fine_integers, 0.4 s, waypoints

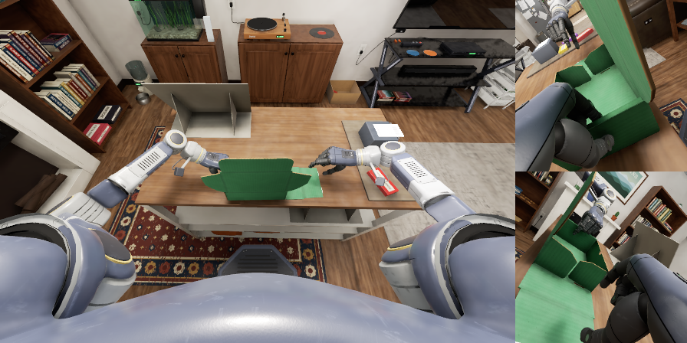R 432 -243 900, 8 49 -87, 13 86 50, 40, tips 15 9 124, 15 84 125, 6 44 74, -10 40 66, -22 39 60. L 401 120 872, -16 -22 -96, -3 98 -22, 0, tips 17 -37 123, 17 -55 124, 6 -46 62, -10 -43 56, -22 -42 51. Base. Head 0 60. Camera 71 -1 1484, 52 0 -86, 0 -100 0
43192,-24341,89985,2304,29861,8011,3971,1530,921,12408,1504,8420,12520,631,4363,7418,-958,4040,6572,-2168,3858,6003,40138,12031,87217,187,-29574,3272,0,1695,-3667,12281,1742,-5534,12406,620,-4562,6220,-972,-4262,5591,-2151,-4153,5092,0,0,0,10,10473

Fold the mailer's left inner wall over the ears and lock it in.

42757,-24772,85197,2310,29869,8051,3933,1500,911,12409,1468,8383,12497,633,4375,7356,-960,4046,6561,-2142,3863,6030,40216,12153,86563,262,-29456,3192,0,1983,-5866,11283,2077,-3467,11369,616,-4471,6348,-970,-4187,5665,-2143,-4231,5096,-5,0,3,38,10459
